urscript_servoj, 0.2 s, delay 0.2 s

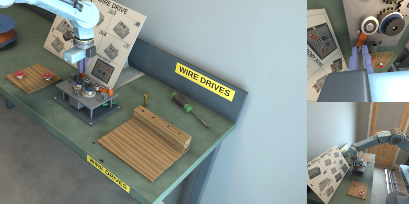R joints -25 56 -24 70 3 70 61, 684 137 89, -1 -2 -100, -99 -15 1, 9. Torso joints 520. Base. Camera -2 -619 707, 68 44 -59, 62 -77 14
servoj([-0.4297, 0.9820, -0.4166, 1.2184, 0.0535, 1.2132, 1.0626])
rq_move(222)
set_torso([0.520])
set_base([0.000, 0.000, 0.0000])

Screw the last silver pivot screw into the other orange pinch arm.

servoj([-0.5390, 1.0386, -0.6703, 1.2323, 0.2749, 1.2915, 1.8536])
rq_move(255)
